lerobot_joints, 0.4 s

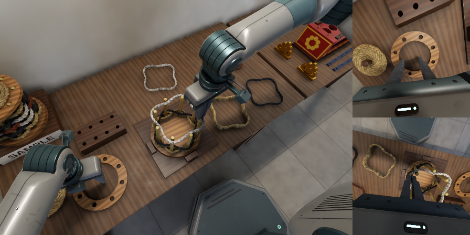R joints 100 -1 -95 99 -81 83 88, 481 136 161, 0 0 -100, -17 98 0, 6. L joints 105 83 -119 113 86 -76 23, 458 531 45, 0 0 -100, -12 -99 -1, 50. Torso joints 667. Base. Camera 267 362 701, 39 -24 -89, -45 -89 5
{"right_j1.pos": 100.5, "right_j2.pos": -0.5, "right_j3.pos": -95.4, "right_j4.pos": 98.7, "right_j5.pos": -80.9, "right_j6.pos": 82.9, "right_j7.pos": 88.2, "right_grip.pos": 5, "left_j1.pos": 105.4, "left_j2.pos": 82.7, "left_j3.pos": -119.5, "left_j4.pos": 112.5, "left_j5.pos": 85.8, "left_j6.pos": -76.1, "left_j7.pos": 22.9, "left_grip.pos": 39, "t1.pos": 667.2, "forward.pos": 0.0, "left.pos": 0.0, "turn_left.pos": 0.0}

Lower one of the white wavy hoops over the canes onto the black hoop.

{"right_j1.pos": 95.5, "right_j2.pos": -1.2, "right_j3.pos": -100.8, "right_j4.pos": 98.9, "right_j5.pos": -86.7, "right_j6.pos": 78.2, "right_j7.pos": 89.3, "right_grip.pos": 0, "left_j1.pos": 105.3, "left_j2.pos": 82.7, "left_j3.pos": -119.5, "left_j4.pos": 112.5, "left_j5.pos": 85.7, "left_j6.pos": -75.9, "left_j7.pos": 22.9, "left_grip.pos": 39, "t1.pos": 668.1, "forward.pos": 0.0, "left.pos": 0.0, "turn_left.pos": 0.0}
